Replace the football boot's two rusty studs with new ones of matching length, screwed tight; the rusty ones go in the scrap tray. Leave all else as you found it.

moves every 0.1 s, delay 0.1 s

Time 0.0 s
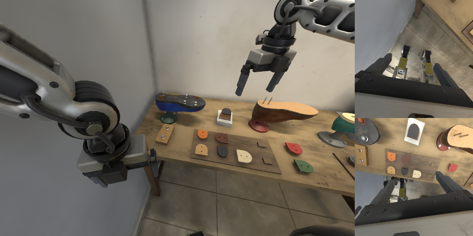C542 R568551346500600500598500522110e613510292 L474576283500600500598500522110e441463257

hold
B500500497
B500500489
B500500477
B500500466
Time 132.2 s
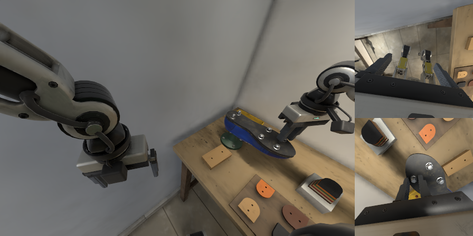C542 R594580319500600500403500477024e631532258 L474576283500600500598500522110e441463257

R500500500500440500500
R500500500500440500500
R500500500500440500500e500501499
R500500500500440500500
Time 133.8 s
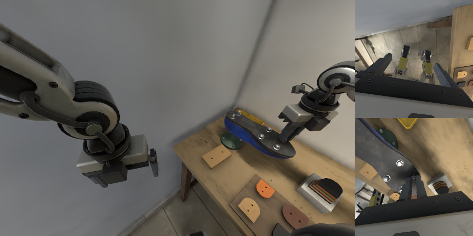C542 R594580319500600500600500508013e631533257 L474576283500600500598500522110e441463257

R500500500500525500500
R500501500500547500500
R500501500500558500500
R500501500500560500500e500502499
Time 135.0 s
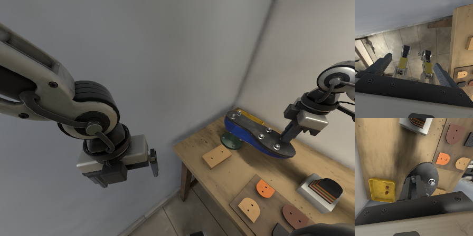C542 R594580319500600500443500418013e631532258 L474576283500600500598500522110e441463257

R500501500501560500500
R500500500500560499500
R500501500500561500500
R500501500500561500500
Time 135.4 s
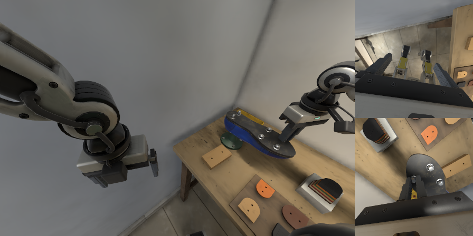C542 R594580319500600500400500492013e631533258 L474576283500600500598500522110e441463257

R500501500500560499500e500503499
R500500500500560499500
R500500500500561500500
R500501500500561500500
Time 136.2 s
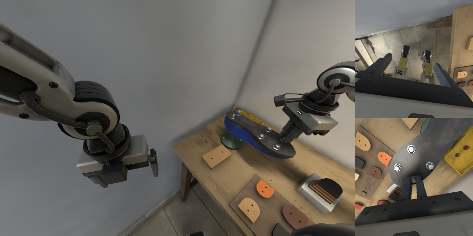C542 R594580319500600500512500599013e631533257 L474576283500600500598500522110e441463257

R500500500500527500500
hold
hold
hold
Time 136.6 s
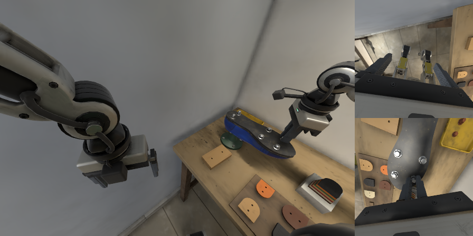C542 R594580319500600500543500590013e631533257 L474576283500600500598500522110e441463257

R500500500500500500511
hold
hold
hold
R500500500500486500500
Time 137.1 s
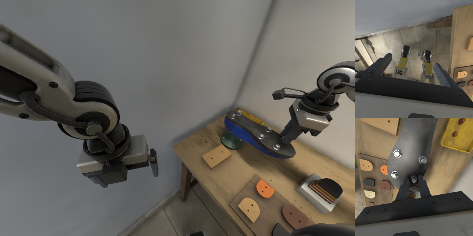C542 R594580319500600500543500590024e631533257 L474576283500600500598500522110e441463257

R500500500500463500500
R500500500500446500500e500502499
R500500500500440500500
R500500500500440500500
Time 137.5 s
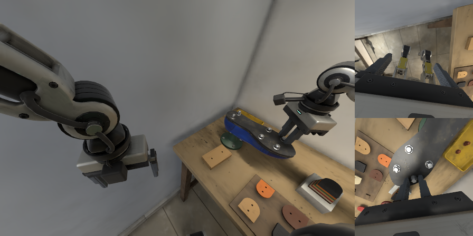C542 R594580319500600500498500600024e631533257 L474576283500600500598500522110e441463257

R500501500500440500500
R500500500500439500500e500501499
R500500500499439500500
R500500500499440500500
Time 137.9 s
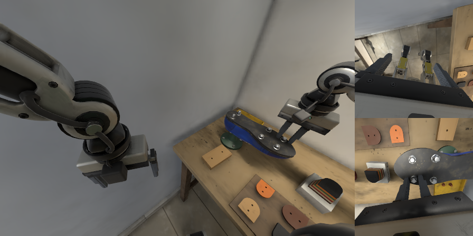C542 R594580319500600500421500561024e631533257 L474576283500600500598500522110e441463257

R500500500500440501500e499503500
R500500500500440501500
R500500500500440500500
R500500500500439500500
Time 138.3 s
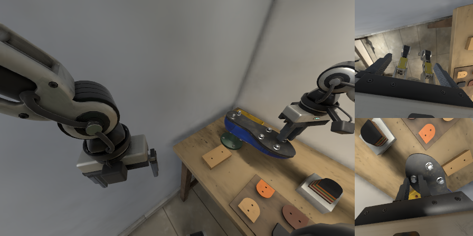C542 R594580319500600500403500477024e631533258 L474576283500600500598500522110e441463257

R500500500500439500500
R500500500500440500500e500501499
R500500500500440500500
R500500500500440501500
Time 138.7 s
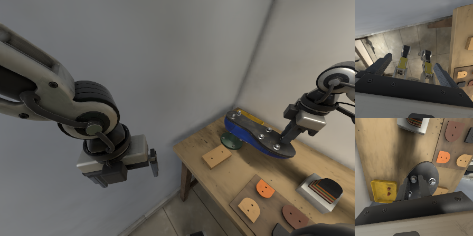C542 R594580319500600500457500410024e631533258 L474576283500600500598500522110e441463257

R500500500499439500500
R500500500500439500500e499501501
R500500500500440500500
R500500500500440500500
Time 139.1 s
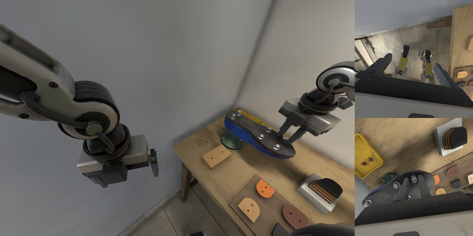C542 R594580319500600500544500410024e631532257 L474576283500600500598500522110e441463257

R500500500499440500500e500501500
R500500500499443500500
R500500500500450500500
R500500500500464500476
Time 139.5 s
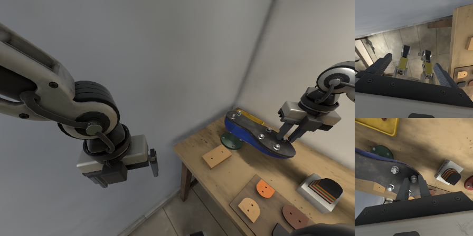C542 R594580319500600500597500476024e631533257 L474576283500600500598500522110e441463257

R500500500500483500500
hold
hold
R500500500500514500500
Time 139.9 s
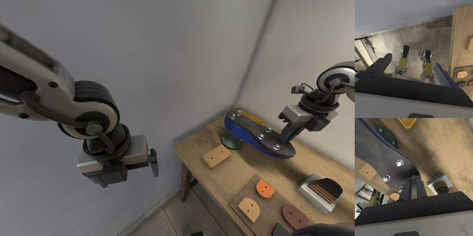C542 R594580319500600500600500508013e631533257 L474576283500600500598500522110e441463257

R500500500500537500500
R500500500500554500500e499502501
R500500500500560500500
R500500500500561500500
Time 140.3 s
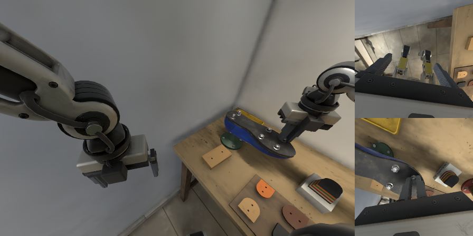C542 R594580319500600500593500462013e631533257 L474576283500600500598500522110e441463257

R500500500500560500500
R500500500500560500500e500502499
R500500500500560500500
R500500500500561499500
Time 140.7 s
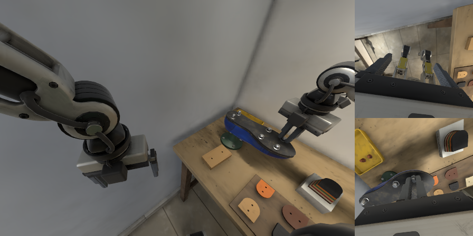C542 R594580319500600500529500404013e631533258 L474576283500600500598500522110e441463257

R500500500500561499500
R500500500500560500500e500501499
R500500500500560500500
R500500500500560499500
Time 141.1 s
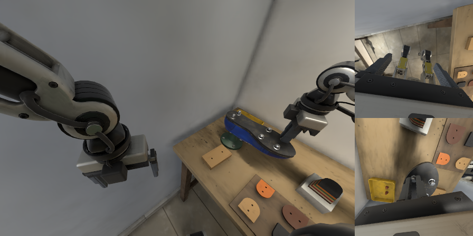C542 R594580319500600500443499418013e631532258 L474576283500600500598500522110e441463257

R500500500500561499500e500502499
R500500500500561499500
R500500500500560499500
R500500500500560499500
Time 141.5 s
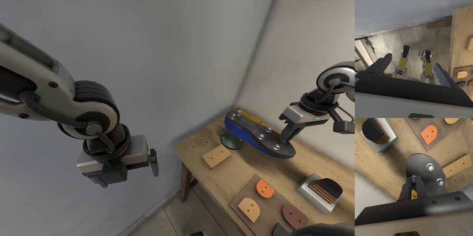C542 R594580319500600500400500493013e631533258 L474576283500600500598500522110e441463257

R500500500500560499500
R500500500500560499500e500503499
R500500500500561499500
R499500500500561500500
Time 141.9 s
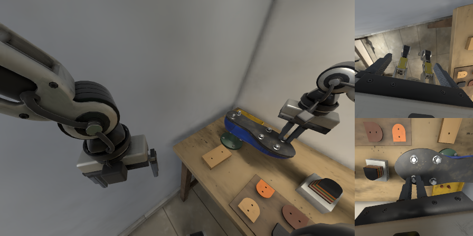C542 R594580319500600500431500573013e631533258 L474576283500600500598500522110e441463257

R499500500500560500500
R499500500500556500500
R499500500500550500500e500502499
R499500500500536500500
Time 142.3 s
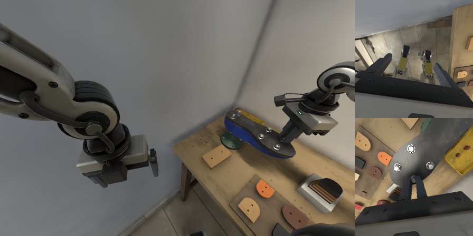C542 R594580319500600500512500599013e631532257 L474576283500600500598500522110e440463257

R499500500500517500500
hold
hold
R499500500500500500511
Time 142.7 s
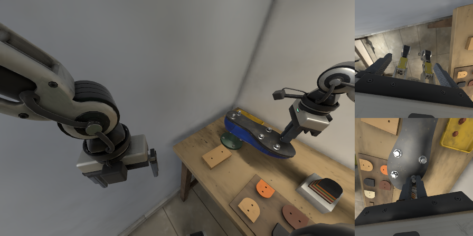C542 R594580319500600500543500590013e631533257 L474576283500600500598500522110e440463257

hold
hold
hold
R501500500500495500500
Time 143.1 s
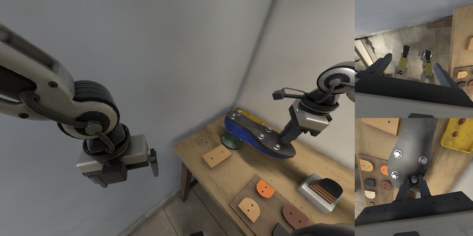C542 R594580319500600500544500590024e631533257 L474576283500600500598500522110e441463257

R501500500500475500500
R500500500500453500500
R500500500500442500500
R500500500500440500500e500501499
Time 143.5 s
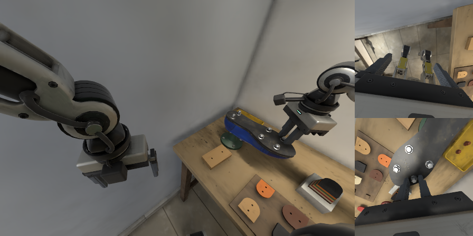C542 R594580319500600500498500600024e631533257 L474576283500600500598500522110e441463257

R500500500500439500500
R500500500500439500500
R500500500500440500500e500502499
R500500500500440500500
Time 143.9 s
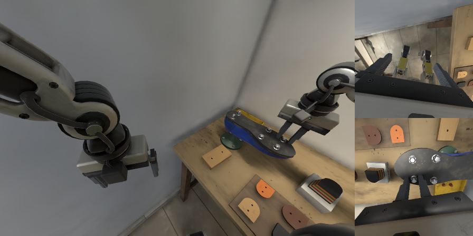C542 R594581319500600500421500561024e631532257 L474576283500600500598500522110e441463257

R500500500500440500500
R500500500500439500500
R500500500500439501500e499503500
R500500500499440500500
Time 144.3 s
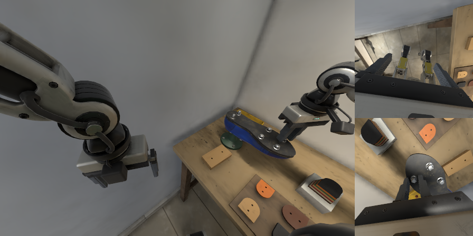C542 R594580319500600500403500476024e631532257 L474576283500600500598500522110e441463257

R500500501500440500500
R500500500500440500500
R500500500500440501500
R500500500500439500500e500501499
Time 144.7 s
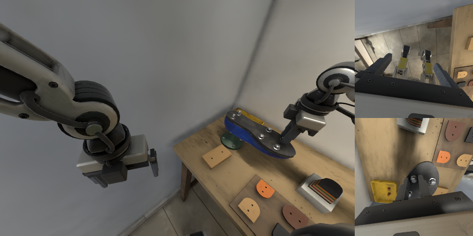C542 R594580319500600500457500410024e631533257 L474576283500600500598500522110e441463257

R500500500500439500500
R500500500499440500500
R500500500499440500500e500501500
R500500500500440500500
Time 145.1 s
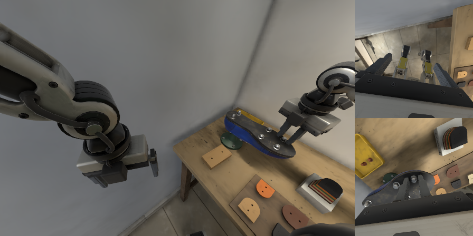C542 R594580319500600500543500410024e631532257 L474576283500600500598500522110e441463257

R500500500500439500500
R500500500500440500500
R500500500500447500500
R500500500499456500476e500503499
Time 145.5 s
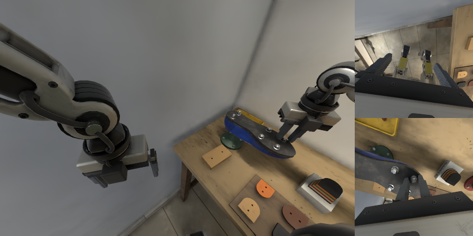C542 R594580319500600501597500476024e631532257 L474576283500600500598500522110e441463257

R500500500499474500500
R500500501500491500500
hold
R500500500500504500500
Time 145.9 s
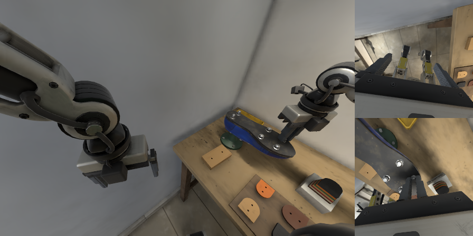C542 R594581319500600500600500508013e631533258 L474576283500600500598500522110e441463257

R500500500500525500500
R500500500500547500500
R500500500500558500500
R500500500500560500500
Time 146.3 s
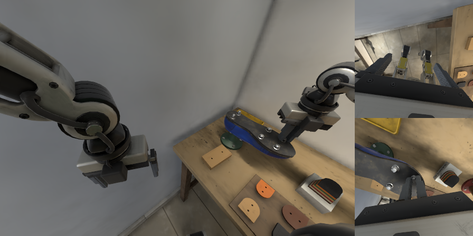C542 R594581319500600500593500462013e631533258 L474576283500600500598500522110e441463257

R500500500500560500500e500502499
R500500500500561499500
R500500500500561499500
R500500500500560499500
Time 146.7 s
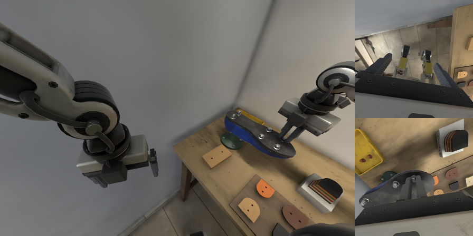C542 R594580319500600500528500404013e631533258 L474576283500600500598500522110e441463257

R500500500501560500500e499504499
R500500499501561500500
R500500500500561500500
R500500500500560500500
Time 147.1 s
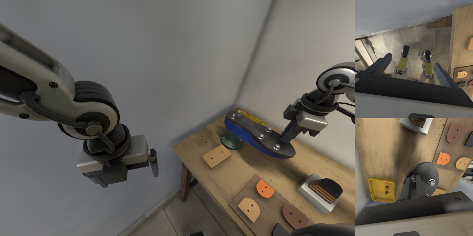C542 R594581319500600500443500418013e631533257 L474576283500600500598500522110e441463257

R500500500500560499500
R500500500500560499500e500502500
R500500500500560500500
R500500500500561500500
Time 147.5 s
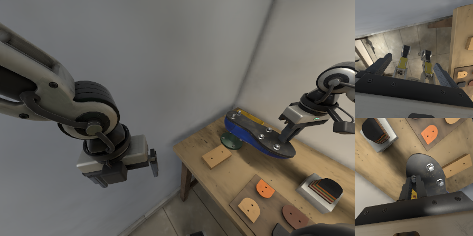C542 R594580319500600500400500492013e631533257 L474576283500600500598500522110e441463257

R500500500500561499500
R500500500500560499500
R499500500500560500500e500501499
R499500500500557500500
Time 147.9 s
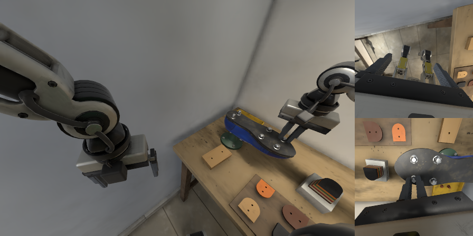C542 R594580319500600500431500573013e631532257 L474576283500600500598500522110e440463257

R499500500500537500500
R499500500500516500500
hold
hold
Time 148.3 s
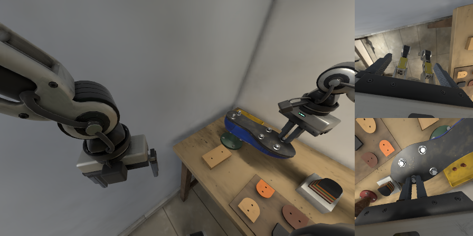C542 R594581319500600500471500596013e631533257 L474576283500600500598500522110e440463257

R499500500500517500500
R499500500500534500500
R500500500500537500500e499504500
R500500500500531500500
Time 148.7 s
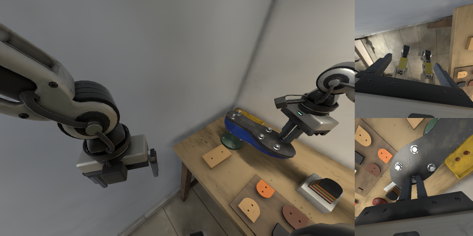C542 R594581319500600500500500600014e631532257 L474576283500600500598500522110e441463257

R500500500500518500500
R500500500500507500500
hold
hold
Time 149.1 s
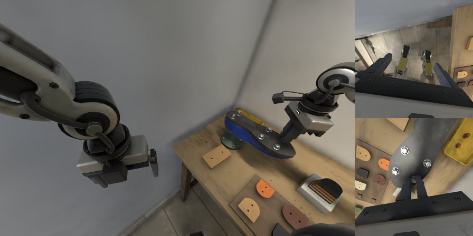C542 R594581319500600500522500598014e631534257 L474576283500600500598500522110e441463257

R500500500500500500510
hold
hold
hold
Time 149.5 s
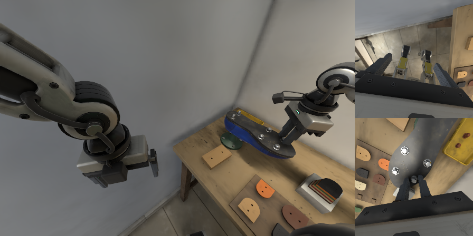C542 R594581319500600500522500598024e631534257 L474576283500600500598500522110e441463258

R500498500
R500489500
R500476500500500500536
R500463500
R500455500
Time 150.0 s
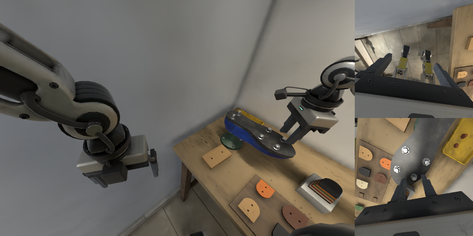C542 R594576319500600500522500598054e631533258 L474576283500600500598500522110e441463257

R500460500
R500471500
R500485500
hold
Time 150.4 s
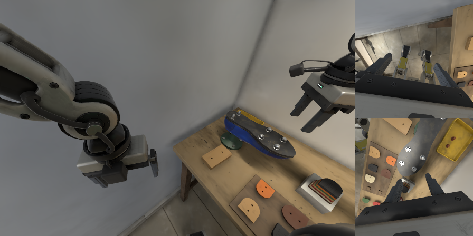C542 R594559319500600500522500598060e630530262 L474576283500600500598500522110e441463258

hold
hold
hold
hold
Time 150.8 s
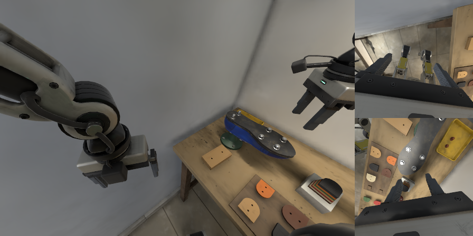C542 R594558319500600500522500598060e630529262 L474576283500600500598500522110e441463257

hold
hold
hold
hold
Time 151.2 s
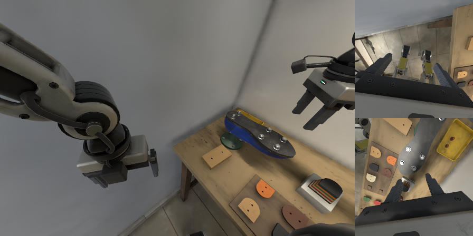C542 R594558319500600500522500598060e630529262 L474576283500600500598500522110e441463257

done
